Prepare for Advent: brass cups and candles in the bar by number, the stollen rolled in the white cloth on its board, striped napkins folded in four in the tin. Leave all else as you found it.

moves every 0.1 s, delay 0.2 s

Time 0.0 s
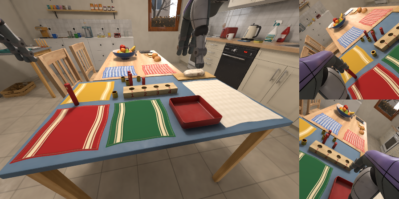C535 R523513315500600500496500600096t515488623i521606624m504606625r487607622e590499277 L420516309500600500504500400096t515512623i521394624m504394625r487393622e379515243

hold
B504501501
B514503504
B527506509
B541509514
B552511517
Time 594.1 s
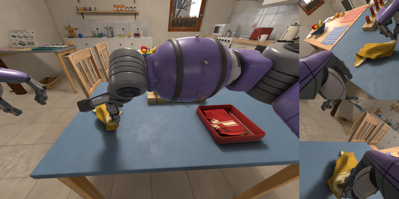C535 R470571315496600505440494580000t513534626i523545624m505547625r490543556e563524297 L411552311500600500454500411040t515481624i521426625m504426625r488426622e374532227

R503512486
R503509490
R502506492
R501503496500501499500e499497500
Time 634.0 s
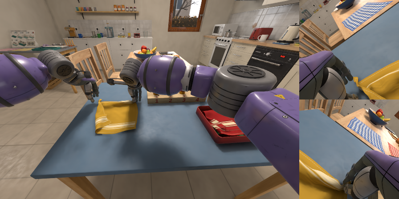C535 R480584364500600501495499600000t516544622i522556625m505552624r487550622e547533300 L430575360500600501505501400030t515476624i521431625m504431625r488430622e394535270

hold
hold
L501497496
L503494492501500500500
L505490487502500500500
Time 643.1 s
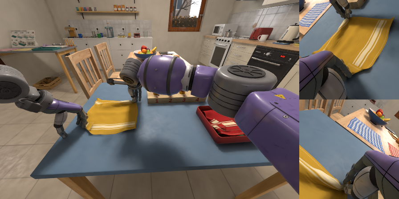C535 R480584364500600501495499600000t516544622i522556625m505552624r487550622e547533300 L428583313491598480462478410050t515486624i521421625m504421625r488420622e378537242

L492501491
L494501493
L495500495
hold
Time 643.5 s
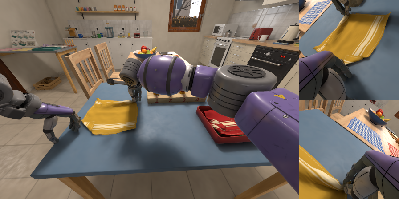C535 R480584364500600501495499600000t516544622i522556625m505552624r487550622e547533300 L425583309491598480461478410050t515486624i521421625m504421625r488420622e376537236

hold
hold
L500496500
L500491500
L502485502
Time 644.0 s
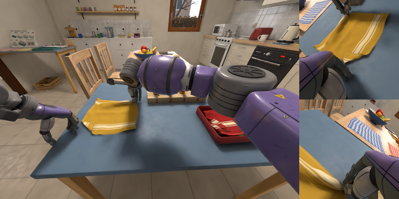C535 R480584364500600501495499600000t516544622i522556625m505552624r487550622e547533300 L424583308491598480461478410050t515486624i521421625m504421625r488420622e376537236

L504483505
L507486511504499499500e502494508
L511491517509499497500
L514496521511499496500
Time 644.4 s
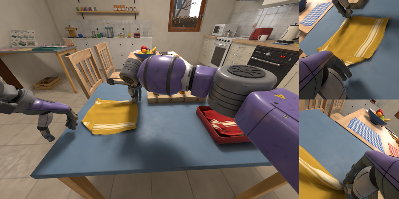C535 R480584364500600501495499600000t516544622i522556625m505552624r487550622e547533300 L425577310492598480462478410050t515486624i521421625m504421625r488420622e376535238

L515499523512498495500
L515501525512498495500
L516500525512498496500
L516501525512498496500
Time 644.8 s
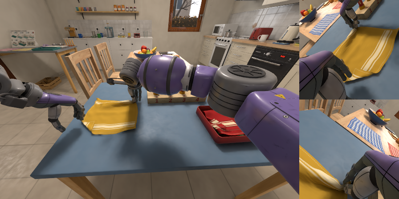C535 R480584364500600501495499600000t516544622i522556625m505552624r487550622e547533300 L431576319498600495463495407050t515486624i521421625m504421625r488420622e377536241

L516500524512498495500
L514502522512498495500
L512503520512498496500
L511508516508499497500
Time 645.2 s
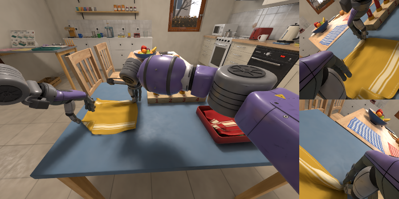C535 R480584364500600501495499600000t516544622i522556625m505552624r487550622e547533300 L437576330504599511466512407050t515486624i521421625m504421625r488420622e378538245

L508511511504500498500
L504512506
L501512503
L500510501
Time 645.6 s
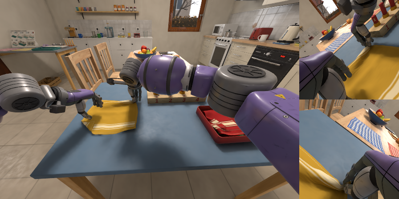C535 R480584364500600501495499600000t516544622i522556625m505552624r487550622e547533300 L442579336508597521467522408050t515486624i521421625m504421625r488420622e380540247

L500508500
L500505500
L500504499
L498502498
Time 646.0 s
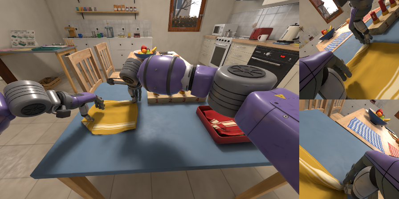C535 R480584364500600501495499600000t516544622i522556625m505552624r487550622e547533300 L442583336508597521467523408050t515486624i521421625m504421625r488420622e380541248

L496501495
L493501492
L491500490
L489500489
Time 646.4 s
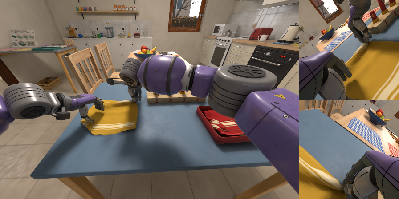C535 R480584364500600501495499600000t516544622i522556625m505552624r487550622e547533300 L441583335508597521467523408049t515485624i521421625m504421625r488420622e379541245

L489500488
L489501488
L489500487
L489500487
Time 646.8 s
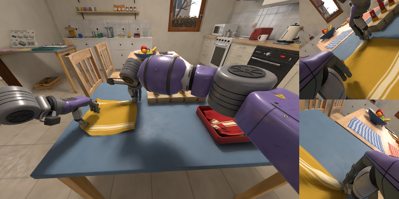C535 R480584364500600501495499600000t516544622i522556625m505552624r487550622e547533300 L436583330508597521468523408049t515485624i521421625m504421625r488420622e377541239

L489500488t500502500
L491500490
L492500491
L494501493
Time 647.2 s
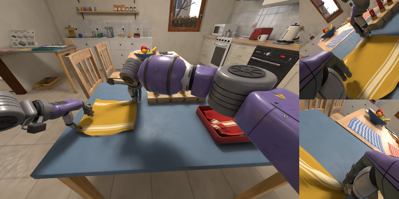C535 R480584364500600501495499600000t516544622i522556625m505552624r487550622e547533300 L432583325508597521467523408049t515485624i521421625m504421625r488420622e375539232

L495501495
Lt500502501
hold
hold
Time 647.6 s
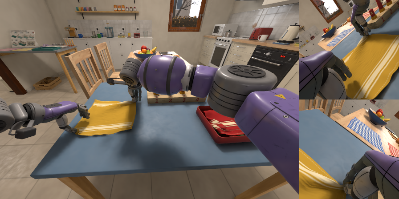C535 R480584364500600501495499600000t516544622i522556625m505552624r487550622e547533300 L430583323508597521467523408049t515485624i521421625m504421625r488420622e374539229

L498501497
L496501495t499503500
L494501493t499504500
L493501493
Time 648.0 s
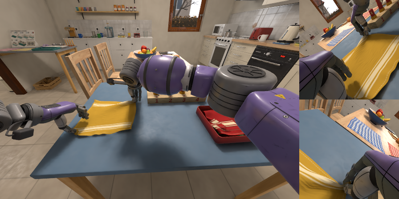C535 R480584364500600501495499600000t516544622i522556625m505552624r487550622e547533300 L429583322508597521468523408048t516484625i521421625m504421625r488420622e374539228

L492501492
L492500492
L492500492
L493500493t499504499
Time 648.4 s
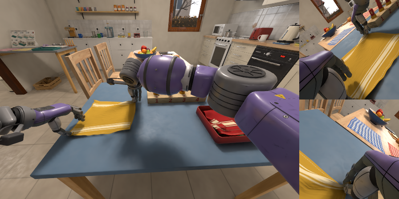C535 R480584364500600501495499600000t516544622i522556625m505552624r487550622e547533300 L426583319508597521468523408049t515485625i521421625m504421625r488420622e374538223

L494500493t500500499
L495499494
L496496496t500498500
L497493497
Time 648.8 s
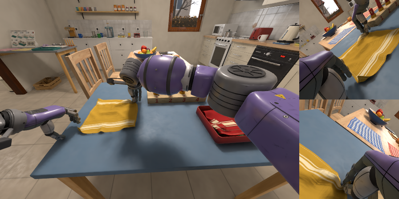C535 R480584364500600501495499600000t516544622i522556625m505552624r487550622e547533300 L423583316508597521467523408051t515487624i521421625m504421625r488420622e374537219

L499488498
L500484499
L501480501
L502480502
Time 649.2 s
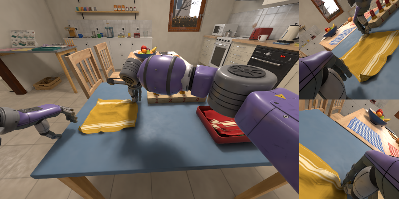C535 R480584364500600501495499600000t516544622i522556625m505552624r487550622e547533300 L423579315508597521467523408050t515486624i521421625m504421625r488420622e374536218

L502487502
L501495501
hold
hold
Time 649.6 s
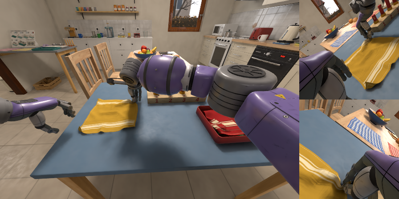C535 R480584364500600501495499600000t516544622i522556625m505552624r487550622e547533300 L423573315508597521468522408050t515486624i521421625m504421625r488420622e374536219

R500502502
R500504503
R500505503
R500503503
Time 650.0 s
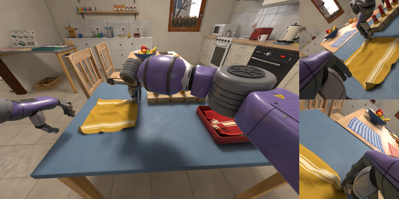C535 R480585364500600501495499600000t516544622i522556625m505552624r487550622e546533300 L423573315508597521468523408050t515486624i521421625m504421625r488420622e374536219

R500502503
Ri498486495
hold
hold
